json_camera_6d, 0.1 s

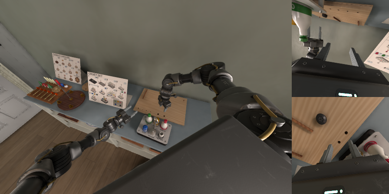R 145 94 840, 1 64 76, 48 67 -57, 49. L -105 101 794, 67 -46 58, -74 -52 44, 62. Base. Camera 815, 0 -65 -76
{"right": {"position": [0.145, 0.094, 0.840], "rotation": [0.879, -0.373, 0.298, 0.477, 0.667, -0.572], "gripper": 0.049}, "left": {"position": [-0.105, 0.101, 0.794], "rotation": [-0.096, 0.718, 0.689, -0.735, -0.518, 0.437], "gripper": 0.062}, "base": [0.000, 0.000, 0.000]}

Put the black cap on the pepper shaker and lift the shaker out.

{"right": {"position": [0.172, 0.067, 0.886], "rotation": [0.826, -0.507, 0.247, 0.552, 0.637, -0.538], "gripper": 0.049}, "left": {"position": [-0.105, 0.101, 0.794], "rotation": [-0.096, 0.718, 0.690, -0.735, -0.518, 0.437], "gripper": 0.062}, "base": [0.000, 0.000, 0.000]}
